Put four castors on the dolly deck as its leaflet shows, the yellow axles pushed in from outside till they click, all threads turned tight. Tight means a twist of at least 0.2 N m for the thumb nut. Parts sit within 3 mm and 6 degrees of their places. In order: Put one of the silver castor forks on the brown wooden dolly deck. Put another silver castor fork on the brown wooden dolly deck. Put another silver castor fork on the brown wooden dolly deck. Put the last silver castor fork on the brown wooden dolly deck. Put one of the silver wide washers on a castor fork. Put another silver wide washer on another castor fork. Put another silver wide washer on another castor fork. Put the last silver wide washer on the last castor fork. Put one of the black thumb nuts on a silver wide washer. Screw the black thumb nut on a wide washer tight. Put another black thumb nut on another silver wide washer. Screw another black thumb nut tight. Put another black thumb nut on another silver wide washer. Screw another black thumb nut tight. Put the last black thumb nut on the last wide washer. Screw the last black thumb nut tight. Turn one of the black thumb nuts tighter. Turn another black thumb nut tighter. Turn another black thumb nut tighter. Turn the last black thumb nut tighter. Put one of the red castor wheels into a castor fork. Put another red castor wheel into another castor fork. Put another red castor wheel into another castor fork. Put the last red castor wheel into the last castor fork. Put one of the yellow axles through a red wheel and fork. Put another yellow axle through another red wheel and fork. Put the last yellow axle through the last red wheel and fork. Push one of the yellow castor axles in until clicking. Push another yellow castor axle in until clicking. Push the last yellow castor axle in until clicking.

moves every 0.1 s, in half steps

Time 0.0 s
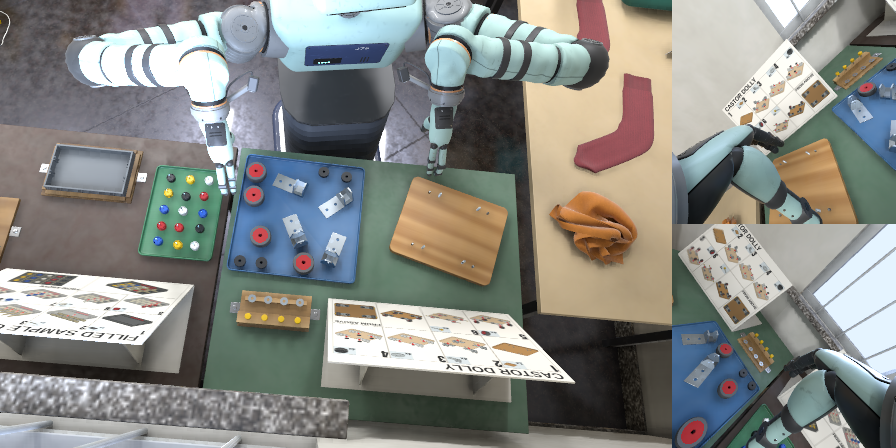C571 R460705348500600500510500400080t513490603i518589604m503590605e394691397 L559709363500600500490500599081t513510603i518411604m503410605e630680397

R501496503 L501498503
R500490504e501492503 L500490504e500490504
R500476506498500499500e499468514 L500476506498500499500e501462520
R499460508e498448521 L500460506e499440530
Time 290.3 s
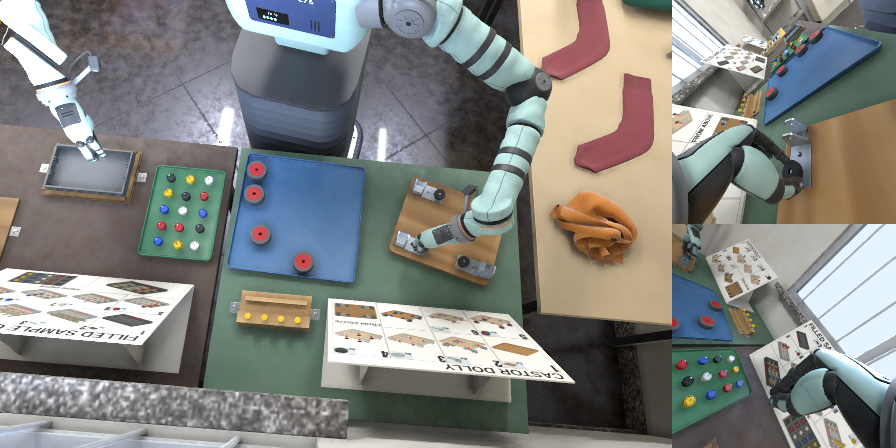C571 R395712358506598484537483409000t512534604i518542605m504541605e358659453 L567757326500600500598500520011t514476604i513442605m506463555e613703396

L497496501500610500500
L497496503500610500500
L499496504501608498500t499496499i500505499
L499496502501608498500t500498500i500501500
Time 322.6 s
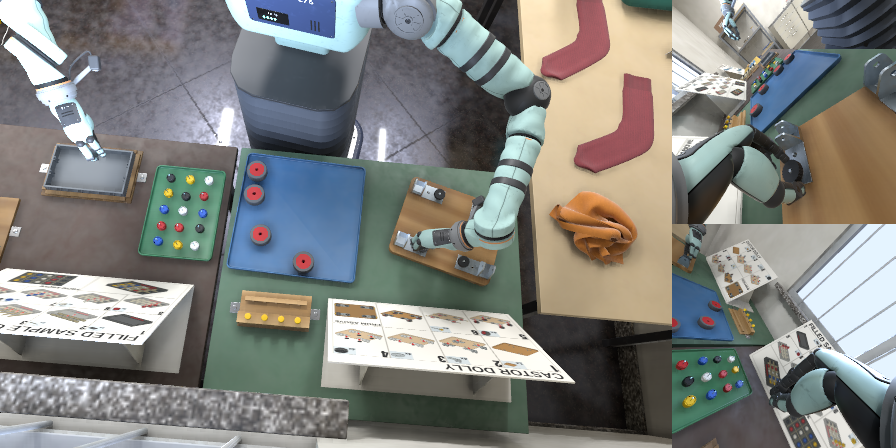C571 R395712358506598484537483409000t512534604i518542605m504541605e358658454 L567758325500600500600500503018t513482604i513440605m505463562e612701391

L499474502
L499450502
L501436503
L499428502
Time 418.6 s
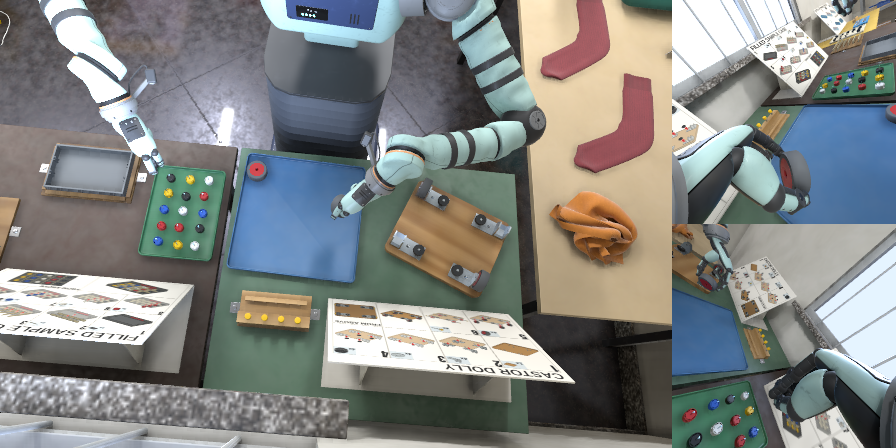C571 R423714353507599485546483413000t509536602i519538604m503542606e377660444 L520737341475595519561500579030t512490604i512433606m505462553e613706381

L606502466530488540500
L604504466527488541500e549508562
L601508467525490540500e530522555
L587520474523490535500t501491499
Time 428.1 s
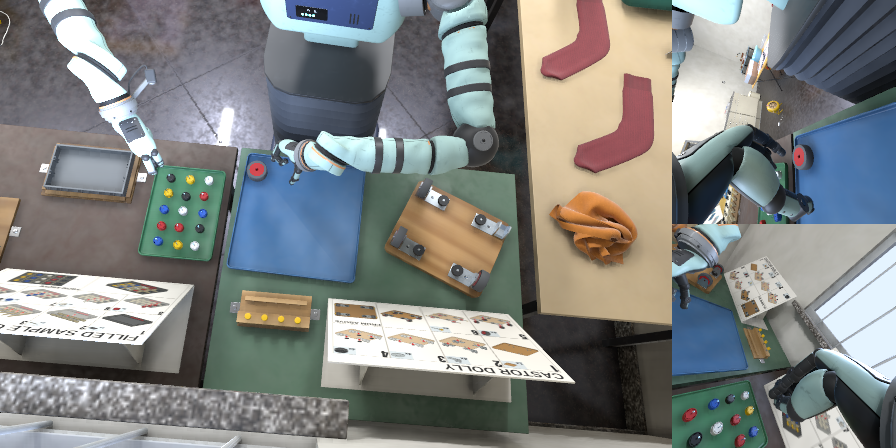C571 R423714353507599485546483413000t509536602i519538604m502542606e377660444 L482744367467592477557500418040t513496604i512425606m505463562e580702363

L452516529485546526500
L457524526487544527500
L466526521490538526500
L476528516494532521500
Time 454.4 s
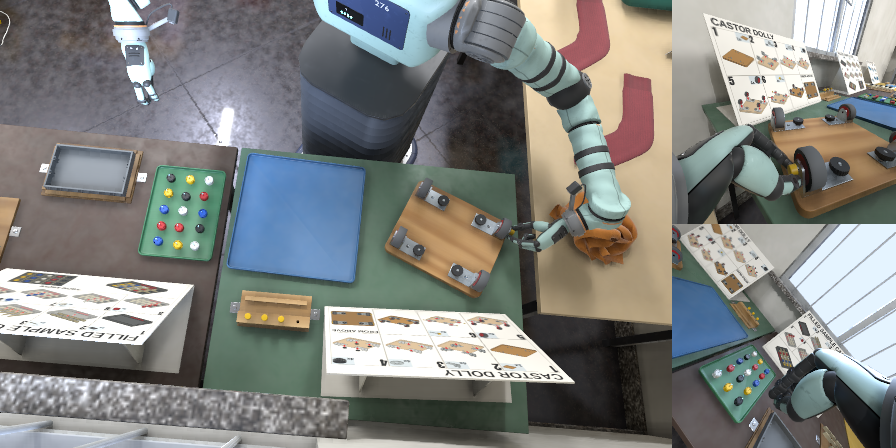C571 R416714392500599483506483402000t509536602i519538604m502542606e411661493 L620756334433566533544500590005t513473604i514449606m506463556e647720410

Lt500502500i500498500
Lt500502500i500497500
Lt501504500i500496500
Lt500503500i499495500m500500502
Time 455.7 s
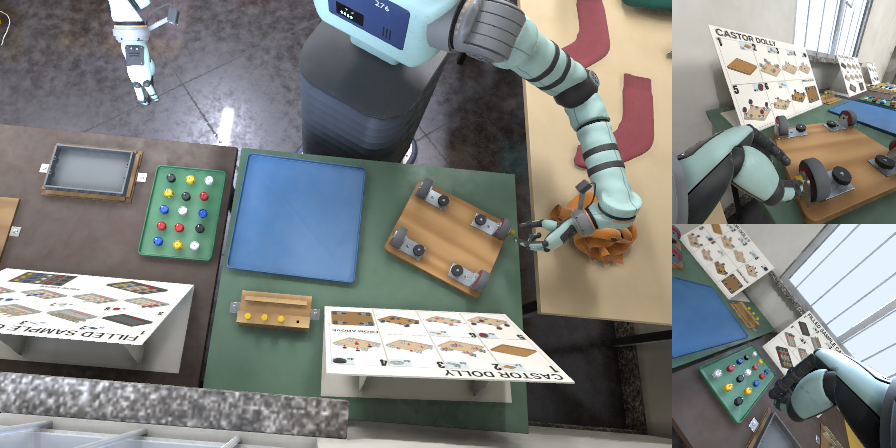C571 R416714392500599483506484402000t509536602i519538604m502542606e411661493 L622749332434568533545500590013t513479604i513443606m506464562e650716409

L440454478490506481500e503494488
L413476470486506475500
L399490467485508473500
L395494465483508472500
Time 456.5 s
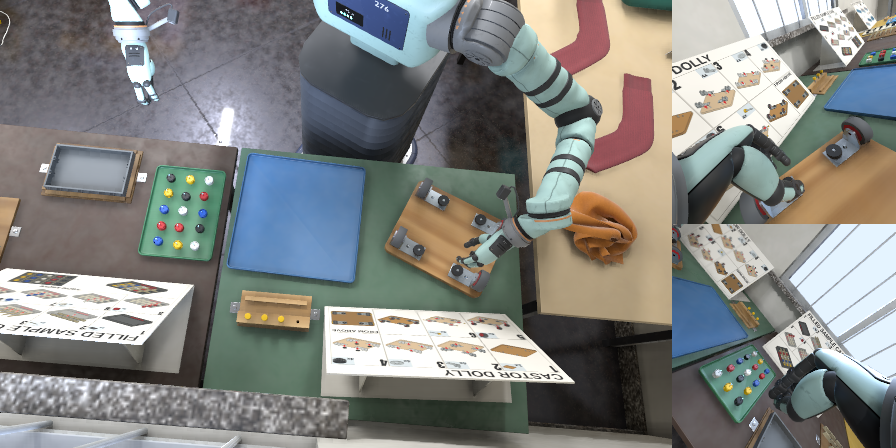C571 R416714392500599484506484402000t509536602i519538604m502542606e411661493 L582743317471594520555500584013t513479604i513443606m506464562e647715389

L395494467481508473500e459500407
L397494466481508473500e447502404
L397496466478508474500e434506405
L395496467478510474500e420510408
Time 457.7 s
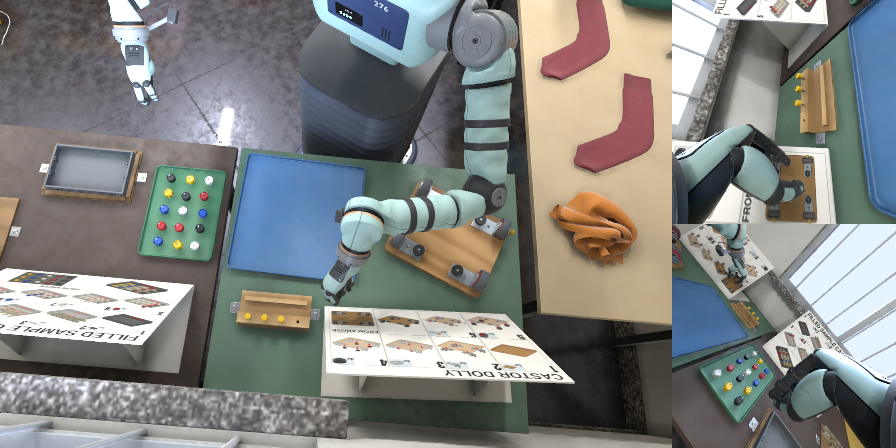C571 R416714392500599484506484402000t509536602i519538604m502542606e411660494 L514743293529591472570499572013t513479604i513443606m506464562e587718343

L398500469475510477500
L400502469475510477500
L411510474476510480500
L427520478479508483500
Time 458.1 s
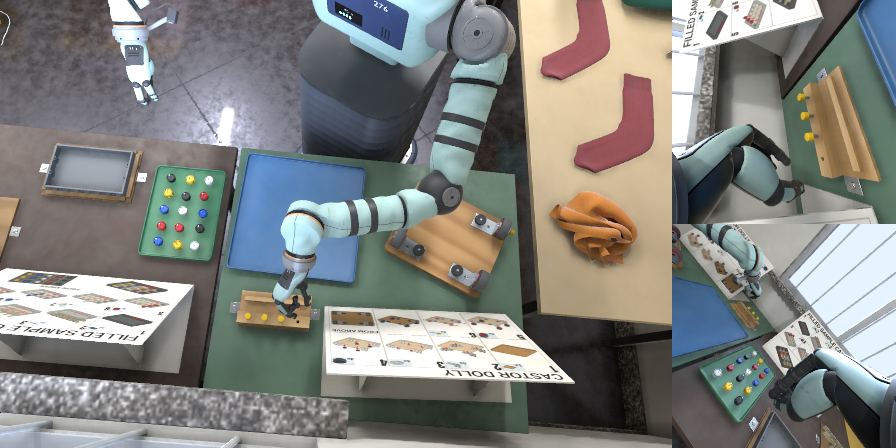C571 R416714392500599484506484402000t509536602i519538604m502542606e411660494 L493744286542579454574500567013t513479604i513443606m506464562e563713342

L448524484487506490500
L469524490493504495500
L487516495
L498504499
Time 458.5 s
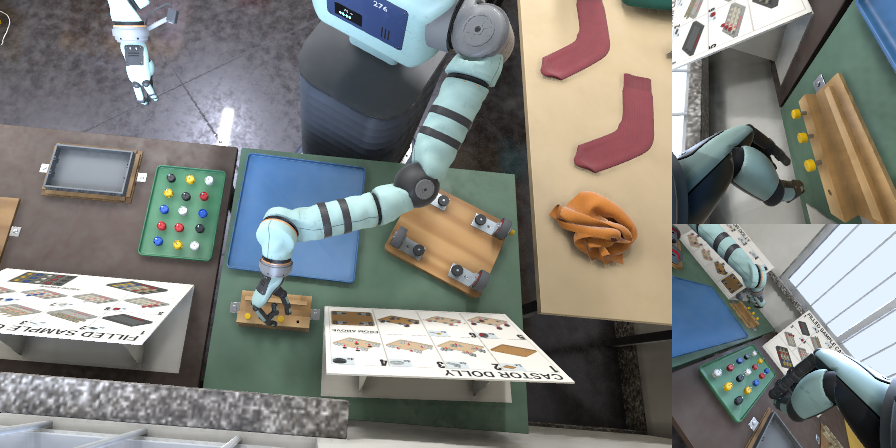C571 R416714392500599483506483402000t509536602i519538604m502542606e411660494 L484749283545573448576500565013t513479604i513443606m506464562e553711344

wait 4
L504498501
hold
L504498501
hold
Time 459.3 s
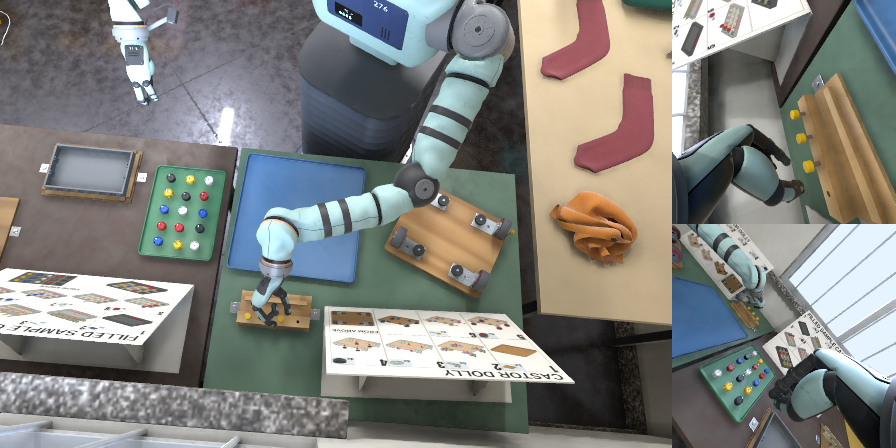C571 R416714392500599483506483402000t509536602i519538604m502542606e411660494 L484749283544573448576500565013t513479604i513443606m506464562e553711344

hold
L504510501
L504524501
L504524501
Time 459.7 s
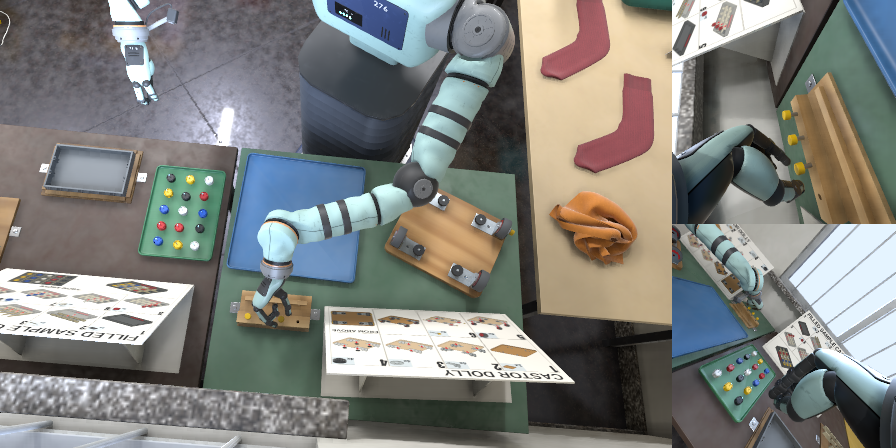C571 R416714392500599483506483402000t509536602i519538604m502542606e411660494 L485753283544573448576500565013t513479604i513443606m506464562e553712345

L502514501
L502506501
hold
hold
Lt500497500i500504500
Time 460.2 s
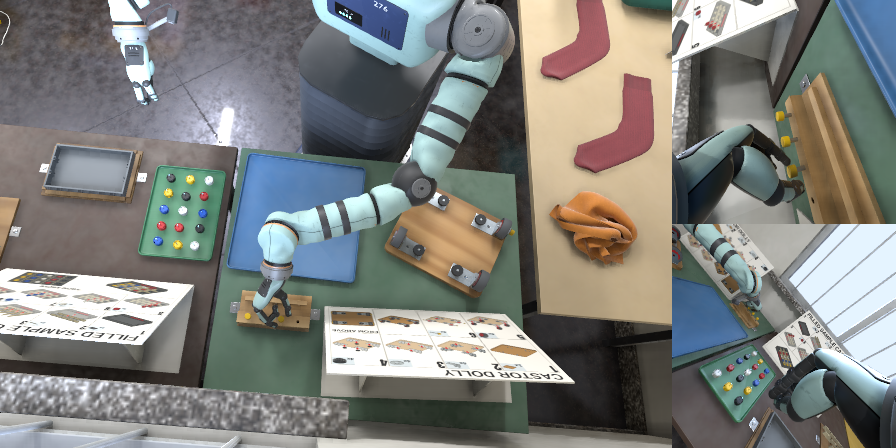C571 R416714392500599483506483402000t509536602i519538604m502542606e411660494 L484755283544573448576500565013t513479604i513443606m506464562e552712346

Lt500495500i500507500
hold
Lt500496500i501506499
Lt500496500
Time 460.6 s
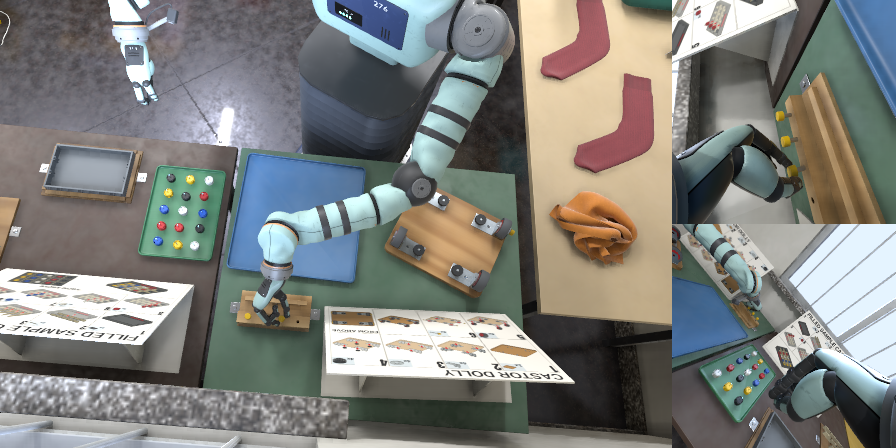C571 R416714392500599483506483402000t509536602i519538604m502542606e411660494 L484755283544573448576500565005t513474604i513450606m506464562e553712346

Lt500496500i500502500
Lt500497499i500504499
Lt501494498i501509497m500500498
Lt501492497i502511496m500500497
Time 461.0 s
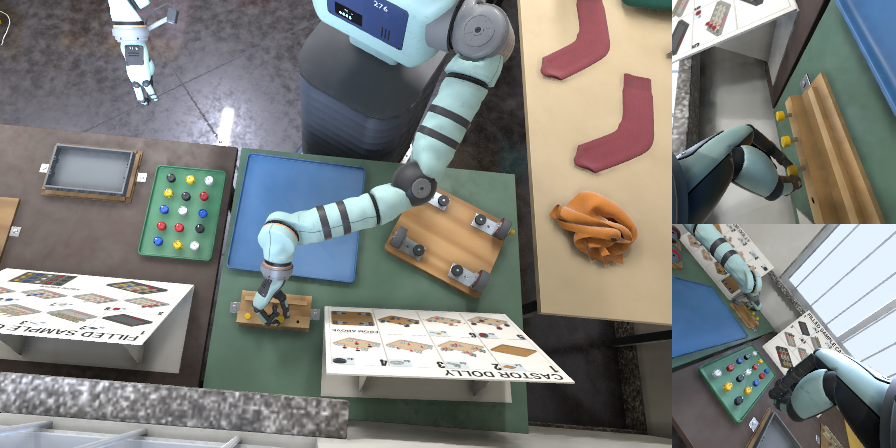C571 R416714392500599483506483402000t509536602i519538604m502542606e411660494 L484755283544573448576500565003t513473604i513451605m506464562e553712346

hold
Lt501491497i502511496m500500497
Lt501490497
Lm500500497
L504494501
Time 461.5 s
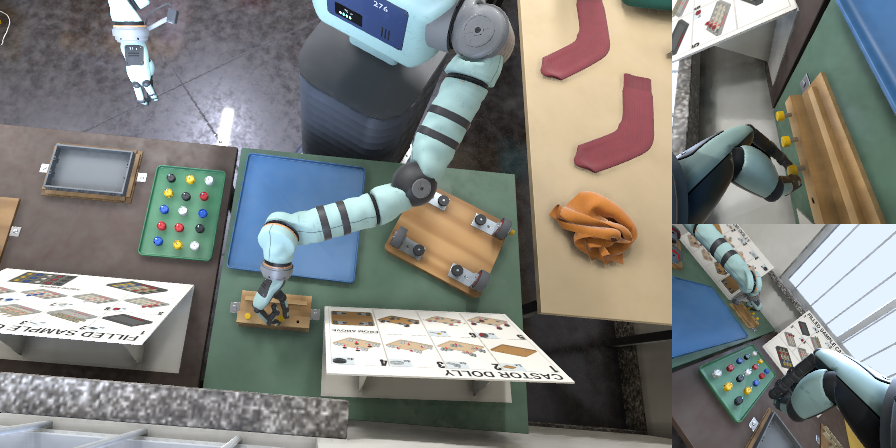C571 R416714392500599483506483402000t509536602i519538604m502542606e411660494 L485755283544573448576500565003t513472604i513452605m506464557e553712346

L504484501m500500497
L503472503
L504462501
L504456501m500499498e503482488
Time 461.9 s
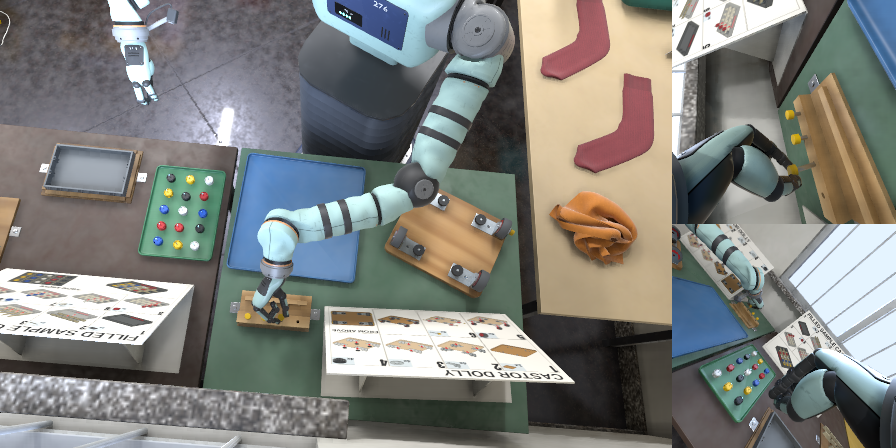C571 R416714392500599483506483402000t509536602i519538604m502542606e411660494 L485750283544573448576500565003t513473604i514452605m506464555e554712345

L507452503501500503500
L519450501505498504500
L546458503512496509500
L575468506518494515500
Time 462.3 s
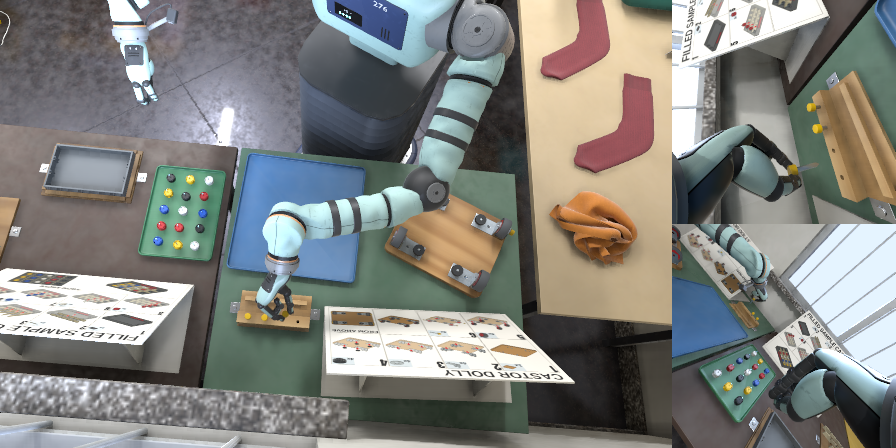C571 R416714392500599483506483402000t509536602i519538604m502542606e411660494 L489741283542577452576500566003t513473604i514452605m506462553e560710341

L596480508522492521500
L607490507525492523500
L609494508527492524500
L610496509527490525500e607506507
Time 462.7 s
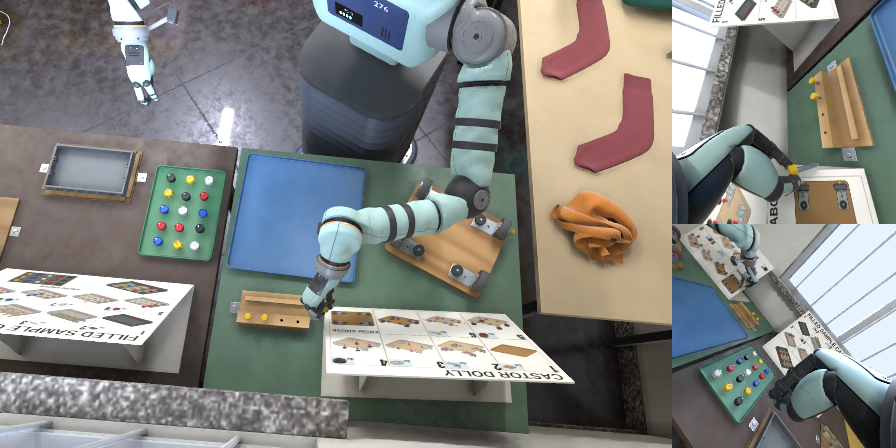C571 R416714392500599483506483402000t509536602i519538604m502542606e411660494 L511738286529590469572501569003t513473604i514452605m506462553e583715340

L610498509525490525500
L610498509525492525500
L611498507525492525500
L611498507525492525500
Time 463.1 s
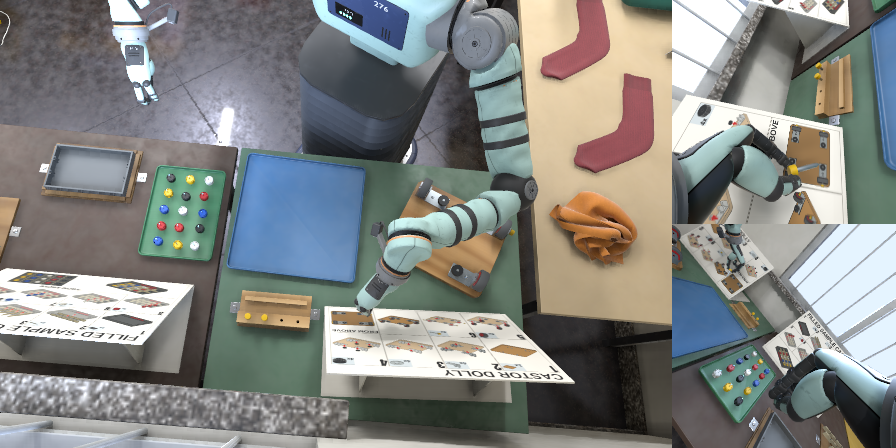C571 R416714392500599483506483402000t509536602i519538604m502542606e411660494 L534738288512598488567501574003t513473604i514452605m506462553e607714345

L610500509525492525500
L610500509524490527500
L612498510523490528500e578490554
L612498510523492528500e567494554
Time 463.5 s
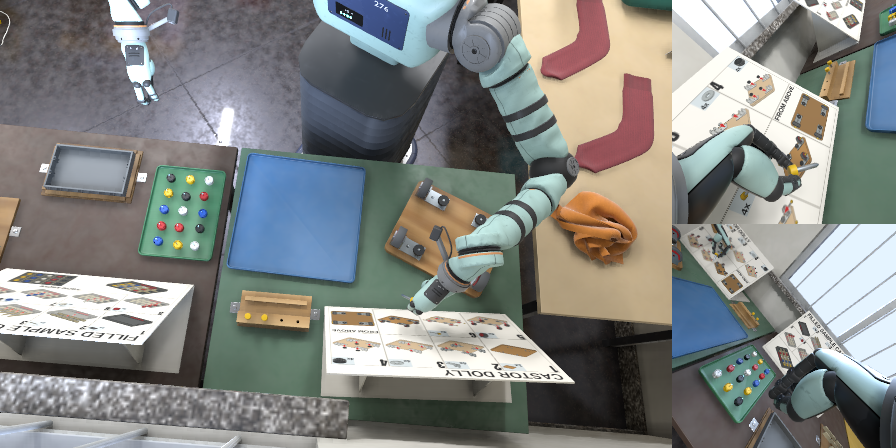C571 R416714392500599483506483402000t509536602i519538604m502542606e411660494 L558738290492600505563501578003t513473604i514452605m506462553e627711356

L610500509522492526500e555496552
L610500509521492528500e545498550
L610500511521492528500e536500546
L611502512521492528500
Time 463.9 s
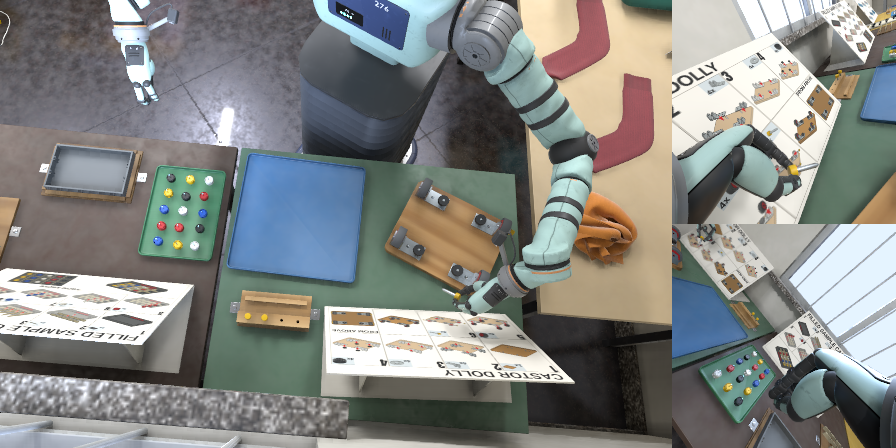C571 R416714392500599483506483402000t509536602i519538604m502542606e411661494 L581738292471593520558501581003t513473604i514452605m506462553e638710367

L610504511521492528500
L610508511519492529500
L604522509519490529500t502490497
L593540511519492527500
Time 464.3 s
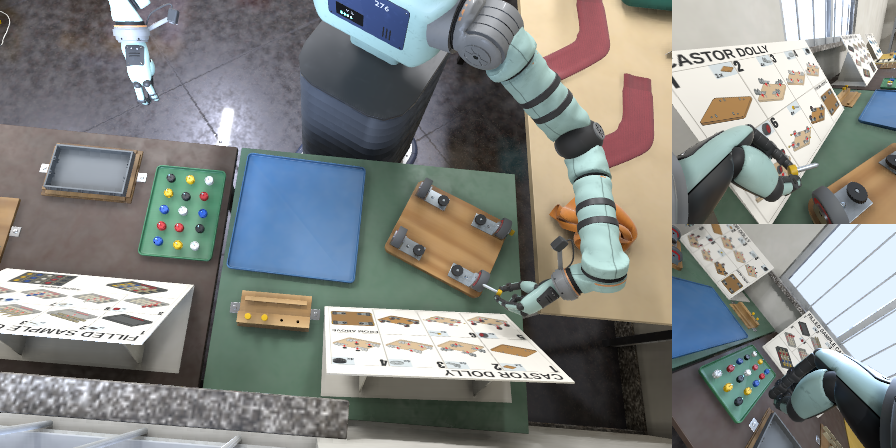C571 R416714392500599483506483402000t509536602i519538604m502542606e411661494 L604741294449581531553501585003t513473604i514452605m506462553e642711372

L564556512516494526500
L534564511514494520500
L508554512508496512500
L493536512503498503500
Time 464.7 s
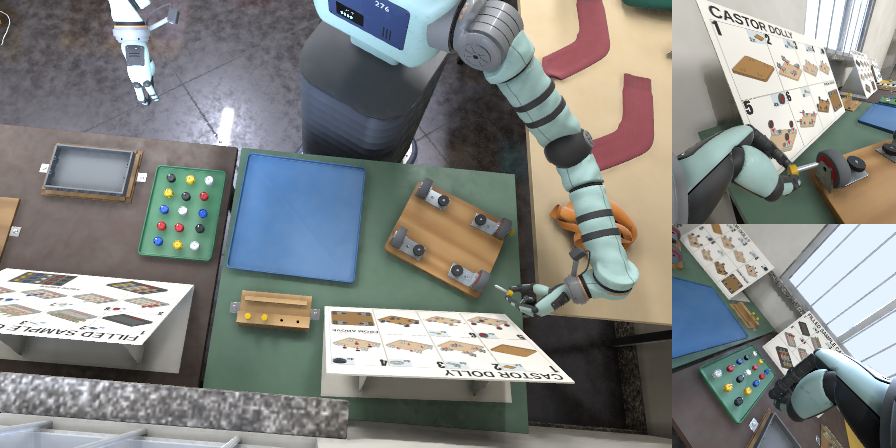C571 R416714391500599484506484402000t509536602i519538604m502542606e411661493 L612753296436568536550501587003t513473604i514452605m506462553e637715370

L492518510
hold
hold
hold
hold
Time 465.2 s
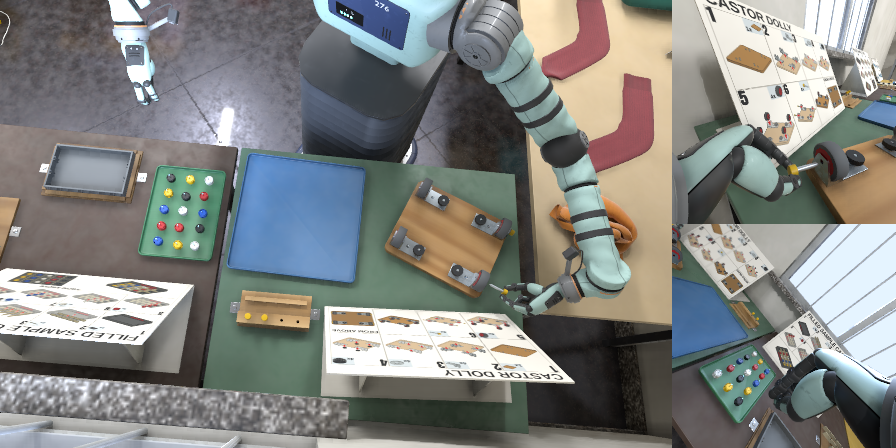C571 R416714391500599483506484402000t509536602i519538604m502542606e411661494 L611755297436568536549500587003t513473604i514452605m506462553e637717371

hold
L499496502
hold
L499496502
hold
L499496502
hold
L499498502501498503500
L499500502503498508500
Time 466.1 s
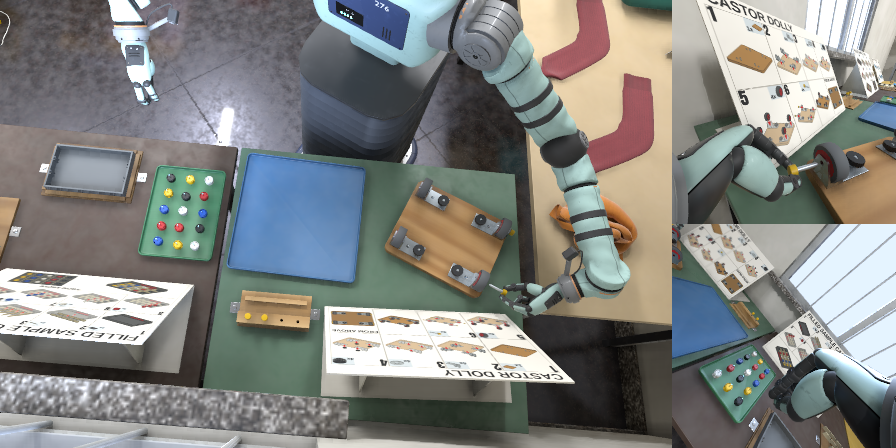C571 R416714392500599483506484402000t509536602i519538604m502542606e411661494 L611755297435567536548500587003t513473604i514452605m506462553e637717371

L497500503
L493500506501498503500
L491498507
L491496507
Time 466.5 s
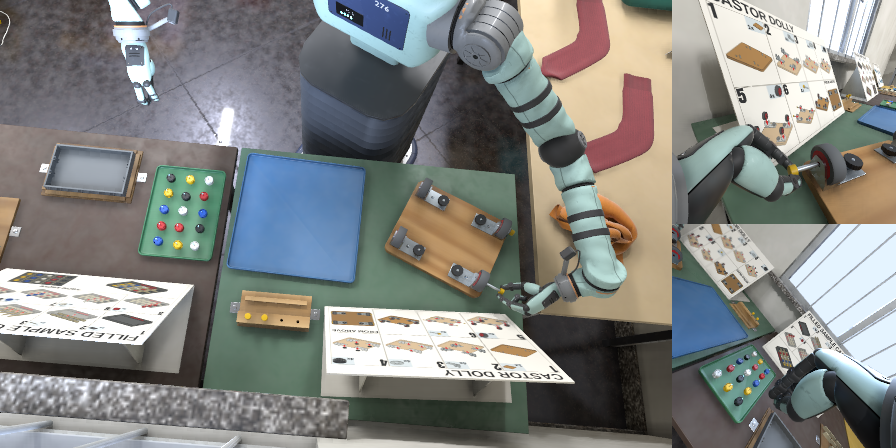C571 R416714392500599483506484402000t509536602i519538604m502542606e411661494 L609756298433565536548500588003t513473604i514452605m506462553e637718372

L491496507
L491496507
L491496507
L491496507
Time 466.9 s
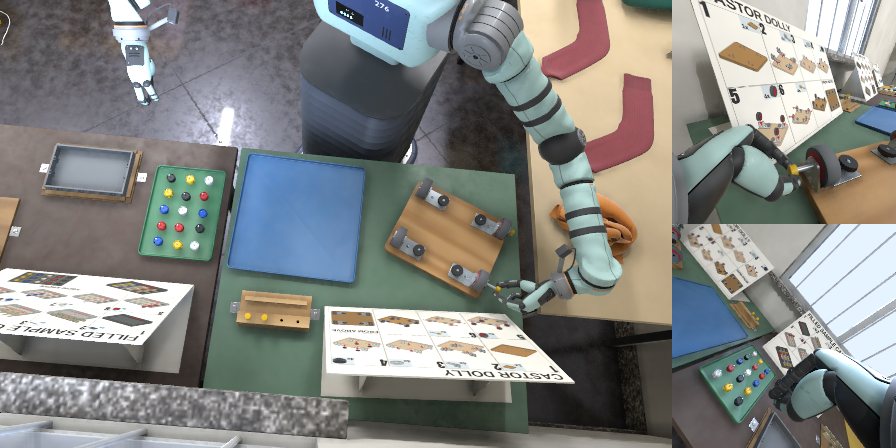C571 R416714392500599483506484402000t509536602i519538604m502542606e411661494 L607756299433565536548500588003t513473604i514452605m506462553e637719374

L491496507
L489496506
L488496508
L490498509
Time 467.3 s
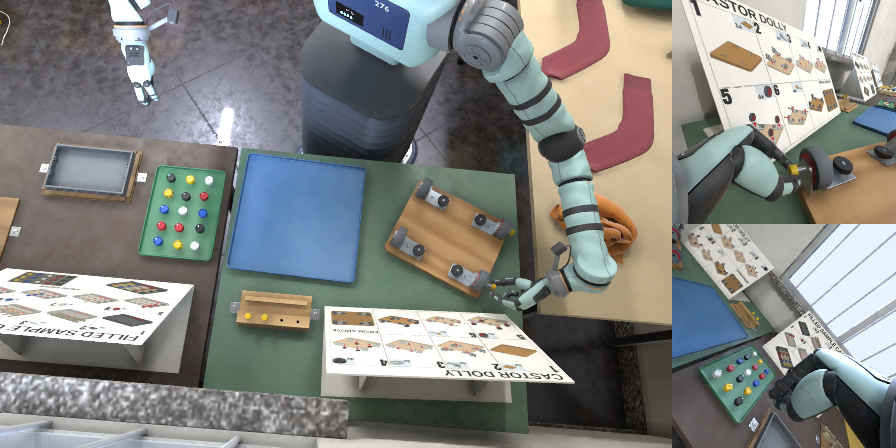C571 R416714392500599483506484402000t509536602i519538604m502542606e411661494 L605756301433565536548500588003t513473604i514452605m506462553e638720376

L491498507
L491496507
L493496506
L496496505
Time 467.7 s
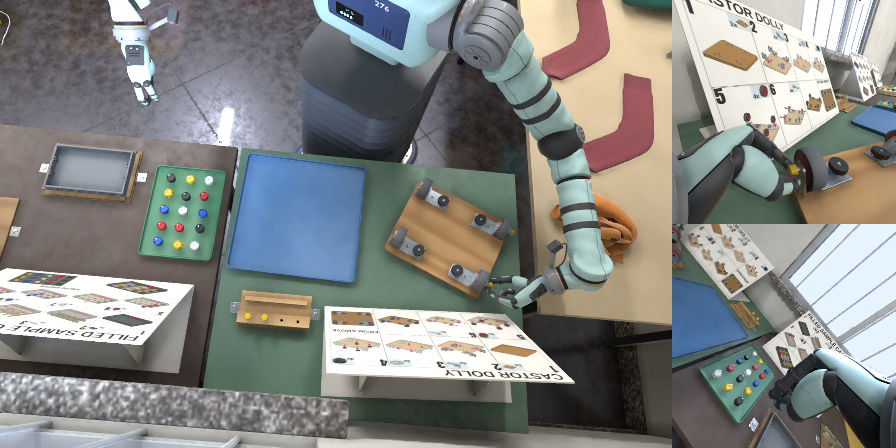C571 R416714392500599483506484402000t509536602i519538604m502542606e411661494 L603756302433565536548500588003t513473604i514452605m506462553e638721377

hold
L499496502
hold
Lt502493498i501507498
Lt500498500i500502500
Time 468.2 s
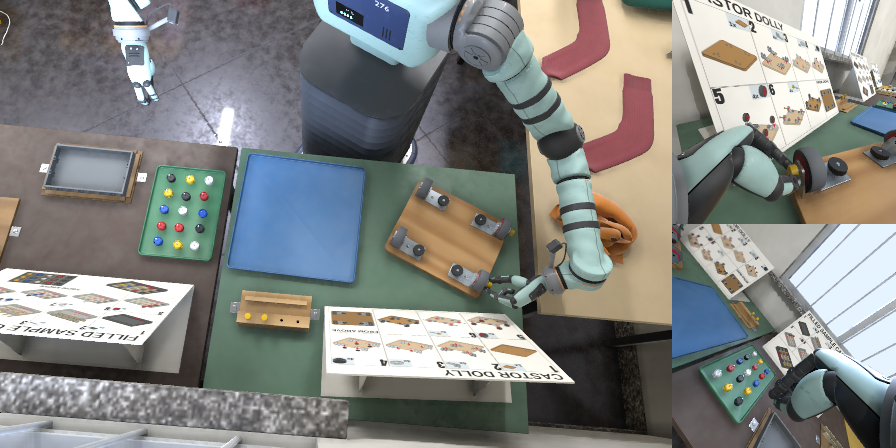C571 R416714392500599483506484402000t509536602i519538604m502542606e411661494 L603756302433565536548500588003t513473604i513451605m506462553e638721378

Lt500501500i500499500
Lt500501500
Lt500502500i500498500
Lt500502500i500498500
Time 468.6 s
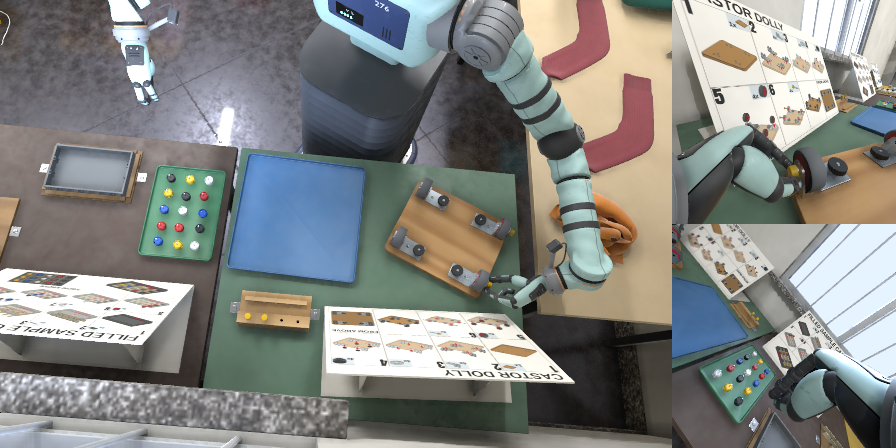C571 R416714392500599483506484402000t509536602i519538604m502542606e411661494 L603756302433565536548500588007t513475604i513449606m506462553e638721378

Lt500504500i500496500
Lt500503500i500495500m500500502
Lt500501500m500501504
Li499497500m500500505
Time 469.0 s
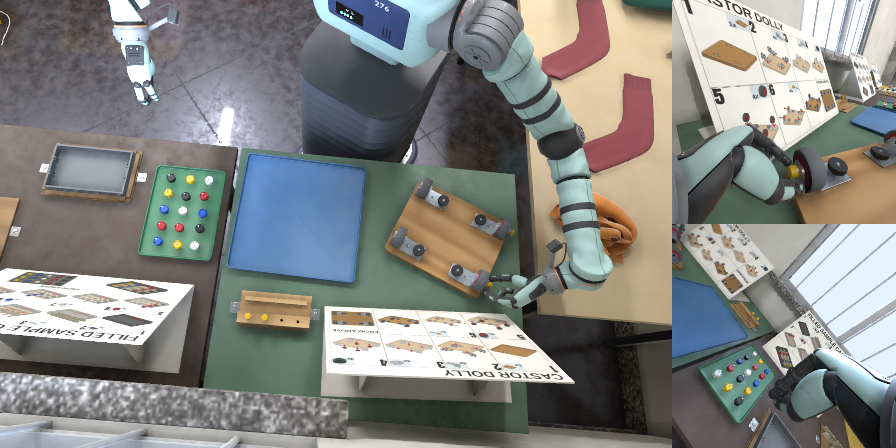C571 R416714392500599483506484402000t509536602i519538604m502542606e411661494 L603756302433565536548500588011t513478604i513445606m506463556e638721378

Lm499500505
Lm499500502
L502492501t500502500i500499500m500500502
L512474496m500500502
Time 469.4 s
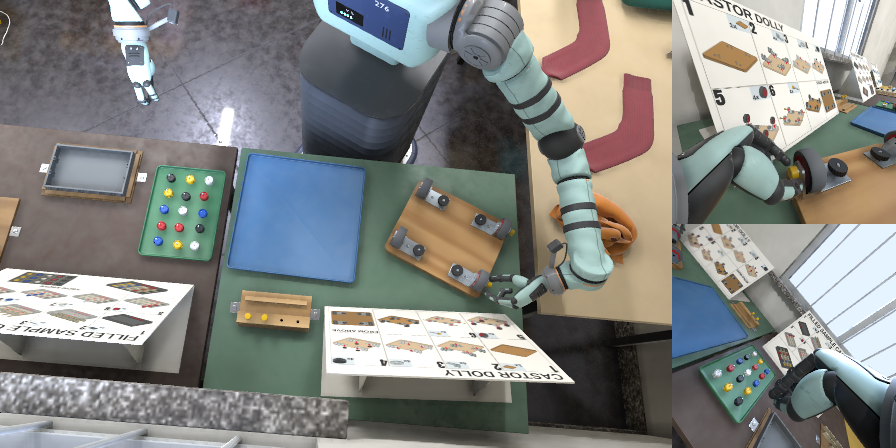C571 R416714392500599483506484402000t509536602i519538604m502542606e411661494 L603755301433565536548500588013t513478604i513443606m505463559e638720377

L516456491500502500500
L501444492498506495500m500500502
L475442492494514489500
L441462492488524482500
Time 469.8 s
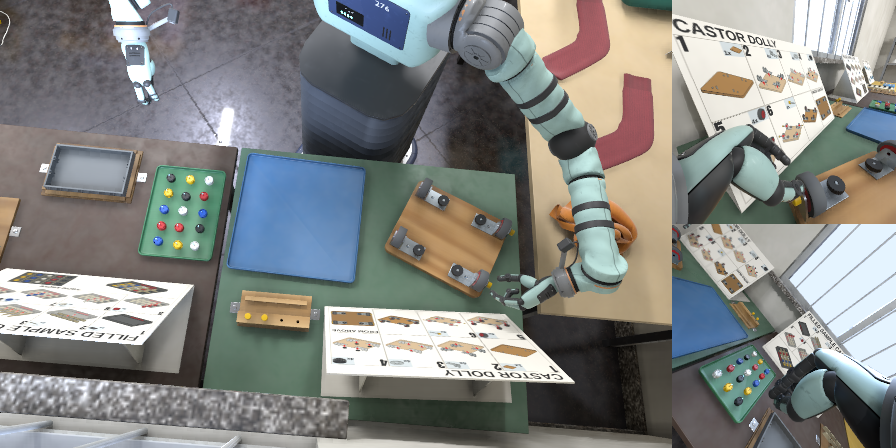C571 R416714392500599483506484402000t509536602i519538604m502542606e411661494 L601744299441571539555500584014t513479604i513443606m505463561e641714374

L414480490482530476500m500500501
L399488490479536472500
L392492490474538473500
L390494489471538476500e448508445
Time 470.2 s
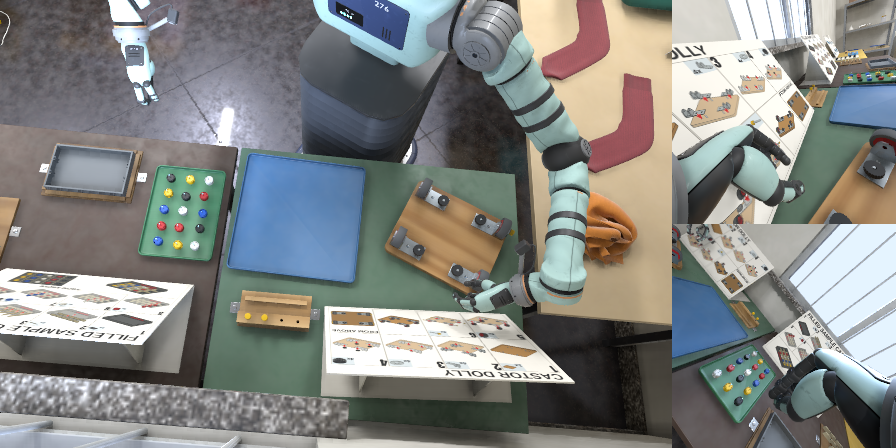C571 R416714391500599484506484402000t509536602i519538604m502542606e411661493 L579743297468587537576500565014t513479604i513443606m505463562e635713365

L390494489470540478500e439512446
L390492489468540479500
L390492491466538482500
L391494492465538486500
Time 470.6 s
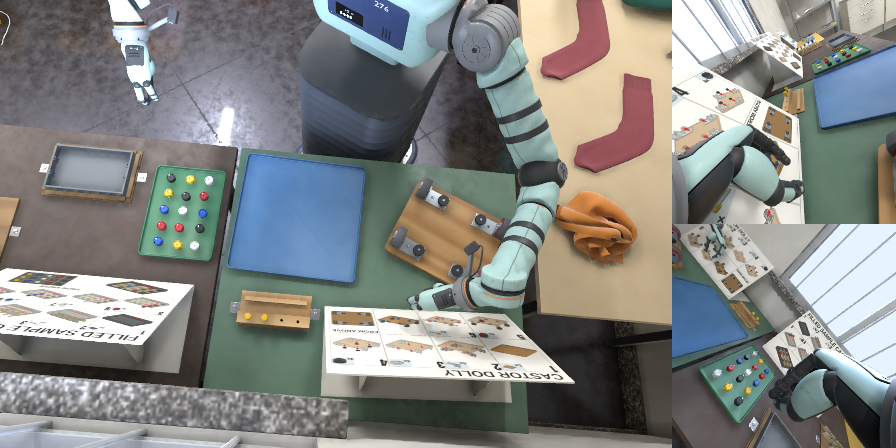C571 R416714392500599484506484402000t509536602i519538604m502542606e411661494 L555743293491597521592500540014t513479604i513443606m505463562e621715353

L391496492464540488500
L393496493463540490500
L395496493462538494500
L395496493460538497500
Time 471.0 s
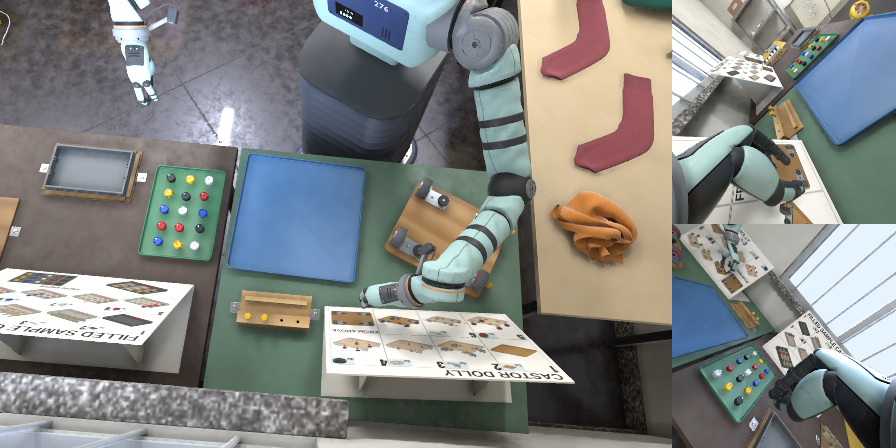C571 R416714392500599484506484402000t509536602i519538604m502542606e411660494 L531743291501600493600500510014t513479604i513443606m505463562e604717346

L395496493460538499500e414518488
L396498491461538502500
L398498492462540504500
L400500493462540509500
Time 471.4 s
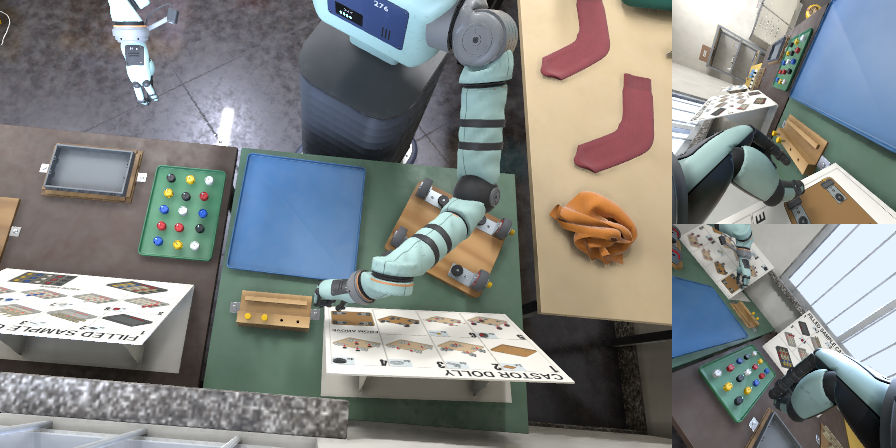C571 R416714392500599483506484402000t509536602i519538604m502542606e411660494 L508743288493593465598500479014t513479604i513443606m505463562e586719344

L400500491461538511500
L402502492463538513500
L409504492466536515500
L422514491470532516500
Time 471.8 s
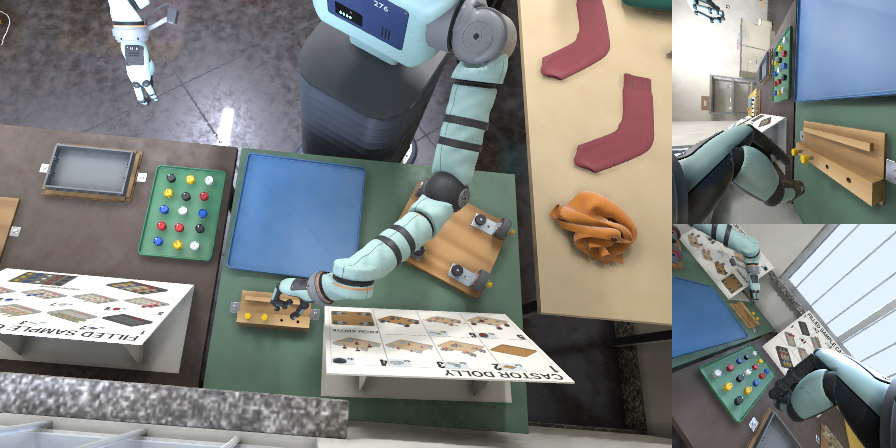C571 R416714392500599483506484402000t509536602i519538604m502542606e411660494 L485743285471580447588500452014t513479604i513443606m505463562e571719344

L438522493477526515500
L458526497487514510500
L477526498494506504500
L492514499
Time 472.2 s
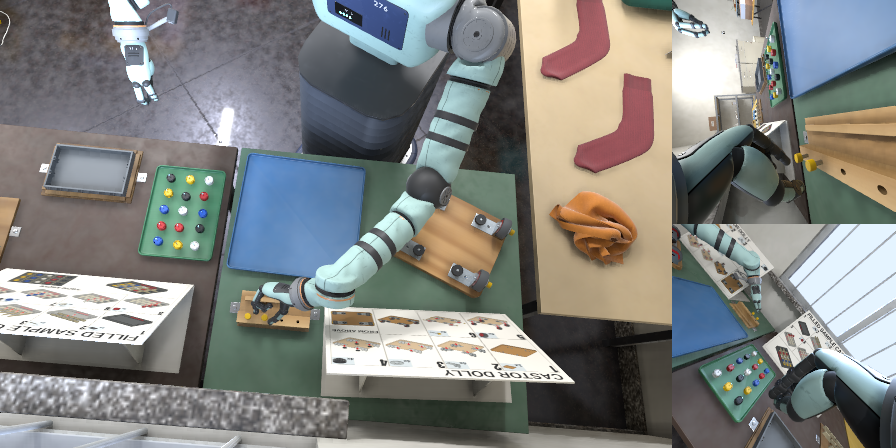C571 R416714392500599483506483402000t509536602i519538604m502542606e411660494 L476749284461573444582500443014t513479604i513443606m505463562e561718346

hold
hold
L504498501
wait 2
L504498501
L506498502
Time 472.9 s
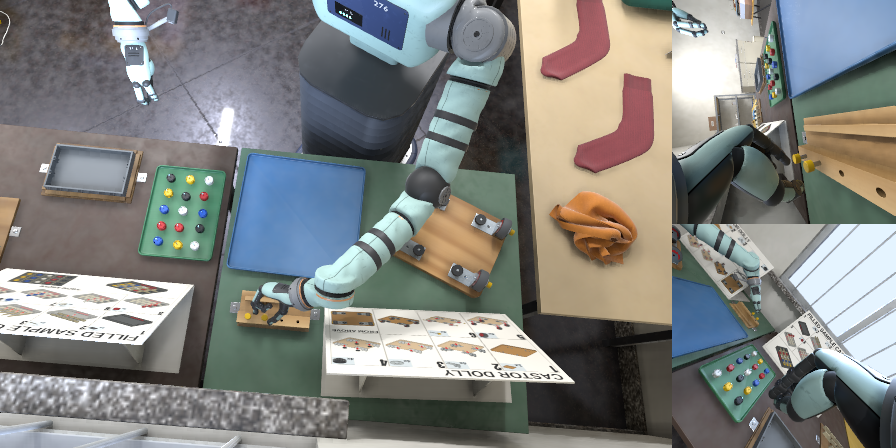C571 R416714392500599483506483402000t509536602i519538604m502542606e411660494 L476749284461573444582500443014t513479604i513443606m505463562e561718346

hold
L504496501
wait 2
L502506501
L502518501
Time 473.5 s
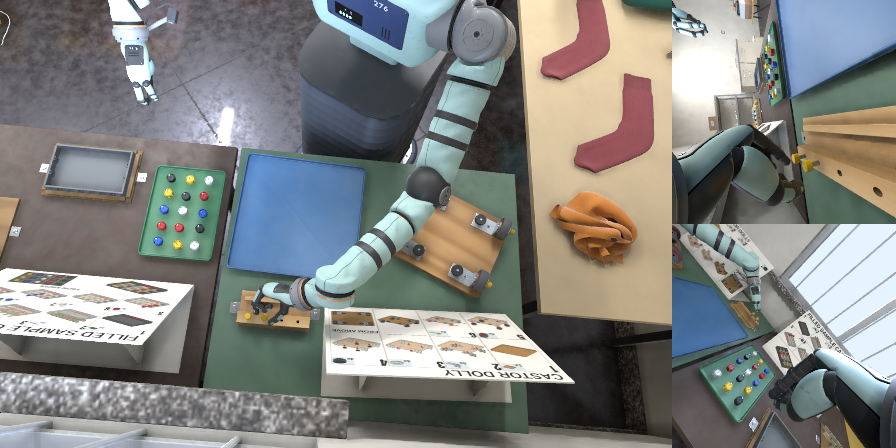C571 R416714392500599483506483402000t509536602i519538604m502542606e411660494 L476750284461573444582500443014t513479604i513443606m505463562e561718346

L502522501
L504518501
L504512501
hold
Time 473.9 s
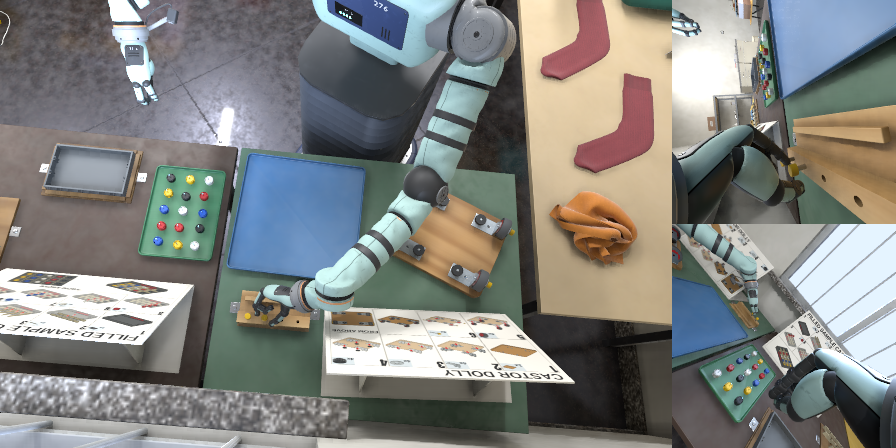C571 R416714392500599483506483402000t509536602i519538604m502542606e411660494 L476755284461573444582500443014t513479604i513443606m505463562e560719347

hold
Li500501500
Lt500495500i500506500
hold
Li500506500
